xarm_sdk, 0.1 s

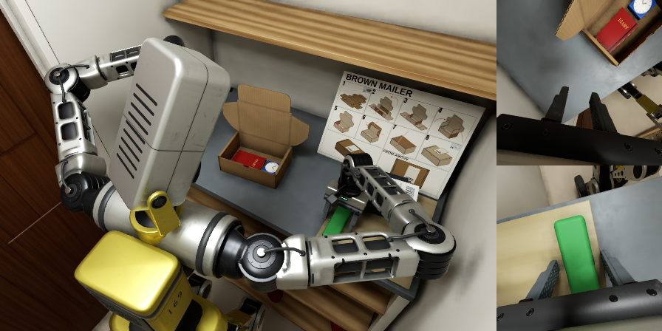R 372 -325 24, -22 4 -97, 16 99 0, 69. L 483 201 236, 17 0 -99, -87 -48 -15, 36. Base. Camera -193 -334 838, 60 32 -73, 41 -91 -5
right.set_servo_cartesian([372.3, -325.3, 24.5, 179.9, -13.2, 170.6])
right.set_gripper_position(532)
left.set_servo_cartesian([482.5, 201.3, 236.3, -171.4, -4.9, -61.9])
left.set_gripper_position(275)
base.move(0.0, 0.0, 0.0)

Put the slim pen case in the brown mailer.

right.set_servo_cartesian([372.3, -325.3, 25.5, 179.8, -13.1, 170.6])
right.set_gripper_position(231)
left.set_servo_cartesian([482.4, 201.5, 236.3, -171.5, -4.9, -61.9])
